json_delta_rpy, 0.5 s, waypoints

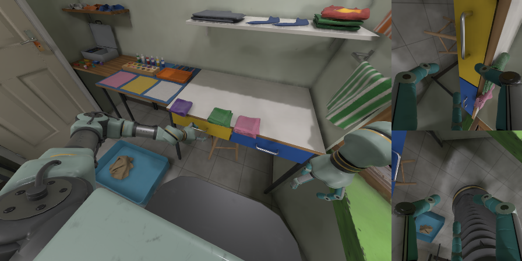R 393 -265 861, 0 0 -100, -100 0 0, 72, tips 0 -44 146, 38 22 147, -38 22 147. L 563 207 723, 70 -26 -66, 70 40 59, 78, tips 0 47 147, 40 -23 146, -41 -23 147. Base. Head 22 48. Camera 98 29 1322, 62 25 -75, 37 -93 0

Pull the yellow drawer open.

{"right": {"position": {"x": 0.0, "y": -0.2, "z": -0.2}, "rotation": {"roll": 0.0, "pitch": 0.1, "yaw": 0.0}, "grip": 0.51, "thumb": {"thumb_x": 0.0, "thumb_y": -0.1, "thumb_z": 0.0}, "index": {"index_x": 0.6, "index_y": 0.2, "index_z": -0.3}, "middle": {"middle_x": 0.1, "middle_y": -0.1, "middle_z": 0.1}}, "left": {"position": {"x": -4.8, "y": 38.7, "z": -16.8}, "rotation": {"roll": 21.8, "pitch": -9.4, "yaw": -2.5}, "thumb": {"thumb_x": 0.0, "thumb_y": 0.2, "thumb_z": 0.0}, "index": {"index_x": 0.1, "index_y": -0.2, "index_z": -0.1}, "middle": {"middle_x": -0.2, "middle_y": 0.1, "middle_z": 0.0}}, "base": {"forward": 0.1, "left": 0.0, "turn_left": 0.0}, "head": {"pan": -0.1, "tilt": 0.0}}
